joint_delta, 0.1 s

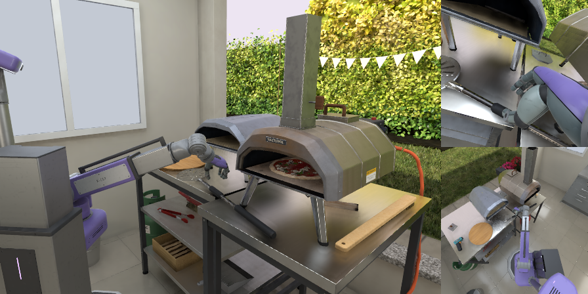R joints 95 111 142 40 -88 -27, 142 -630 88, 33 15 -93, 58 -81 7, 44, tips 15 18 122, 21 77 123, 4 77 123, -12 79 120, -28 79 107. Torso joints 437. Camera -1055 -758 503, 97 8 -23, 8 -100 0

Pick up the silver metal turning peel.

R500507503499495505501t500500500i500500500m500500500r500500500l500500500 T476
